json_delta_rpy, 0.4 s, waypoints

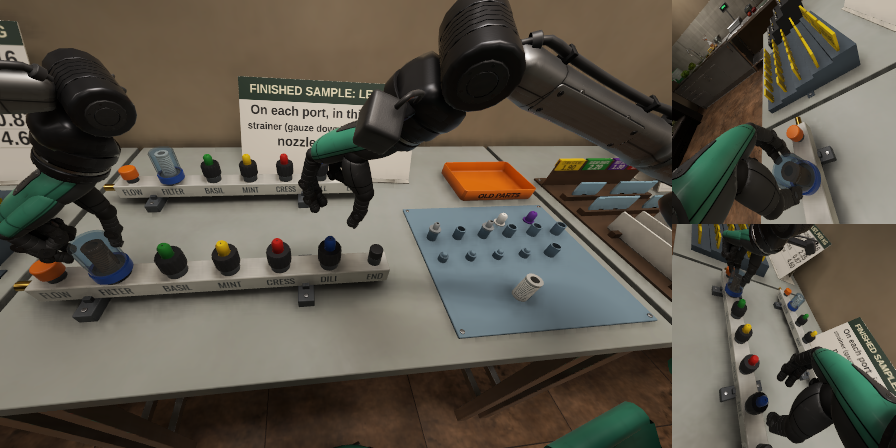R 401 -125 177, -1 0 -100, 82 57 -1, 42, tips 15 18 124, 24 75 125, 7 75 125, -10 40 66, -21 39 59. L 481 203 119, 0 -1 -100, 2 -100 1, 40, tips 18 -20 124, 23 -76 125, 5 -73 124, -10 -43 56, -22 -42 51. Base. Head -19 36. Camera 149 -28 408, 67 -26 -69, -32 -95 5

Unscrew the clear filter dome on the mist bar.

{"right": {"position": {"x": 0.2, "y": -0.1, "z": 0.1}, "rotation": {"roll": 0.1, "pitch": 0.0, "yaw": 0.0}, "thumb": {"thumb_x": 0.1, "thumb_y": -0.2, "thumb_z": 0.0}, "index": {"index_x": 0.0, "index_y": -0.3, "index_z": 0.1}, "middle": {"middle_x": 0.0, "middle_y": 0.2, "middle_z": 0.1}, "ring": {"ring_x": -0.2, "ring_y": 0.4, "ring_z": 0.4}, "little": {"little_x": 0.4, "little_y": 0.0, "little_z": 0.0}}, "left": {"position": {"x": 0.4, "y": -0.3, "z": 0.5}, "rotation": {"roll": 0.0, "pitch": -0.1, "yaw": 9.4}, "grip": 0.26, "thumb": {"thumb_x": 2.8, "thumb_y": -43.9, "thumb_z": -18.0}, "index": {"index_x": -2.0, "index_y": 26.9, "index_z": -7.9}, "middle": {"middle_x": 0.4, "middle_y": 19.5, "middle_z": -6.9}, "ring": {"ring_x": -0.3, "ring_y": 0.6, "ring_z": 0.3}, "little": {"little_x": 0.4, "little_y": 0.0, "little_z": -0.1}}, "base": {"forward": 0.1, "left": 0.1, "turn_left": 0.0}}
